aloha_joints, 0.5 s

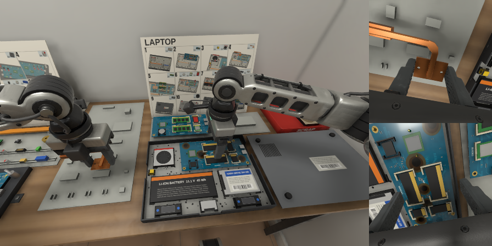R joints 70 39 -77 112 76 -97 -19, 396 -131 61, 0 0 -100, 100 -1 0, 90. L joints 85 57 -91 127 -95 88 -110, 346 198 83, 0 0 -100, 1 -100 0, 48. Torso joints 366. Base. Head -6 46. Camera 120 -8 441, 69 -7 -72, -10 -100 0
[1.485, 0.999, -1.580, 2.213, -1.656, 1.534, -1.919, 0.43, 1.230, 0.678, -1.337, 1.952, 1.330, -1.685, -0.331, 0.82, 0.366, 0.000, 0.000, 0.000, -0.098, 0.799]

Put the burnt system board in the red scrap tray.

[1.486, 0.997, -1.580, 2.214, -1.657, 1.536, -1.917, 0.38, 1.178, 0.797, -1.342, 2.036, 1.302, -1.644, -0.370, 0.82, 0.366, 0.000, 0.000, 0.000, -0.097, 0.798]
